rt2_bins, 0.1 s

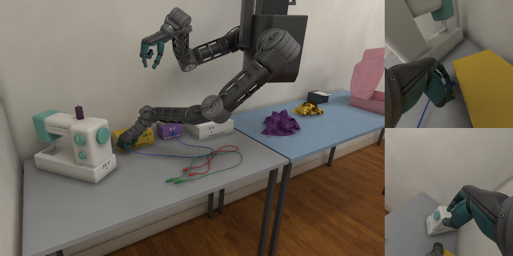R 519 147 1259, 22 13 -97, 84 48 25, 10, tips 15 29 125, 15 65 125, 6 44 75, -10 41 66. L 665 14 825, 15 -26 -95, -87 -50 0, 0, tips 19 -35 106, 21 -56 108, 6 -45 63, -10 -43 56. Base. Camera 457 1186 1443, -9 -91 -40, -100 10 1

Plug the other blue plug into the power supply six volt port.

0 128 128 128 128 128 128 228 128 128 128 128 128 128 128 128 128 128 128 128 128 128 128 128 128 128 255 128 128 128 128 128 128 128 128 128 128 128 128 128 128 128
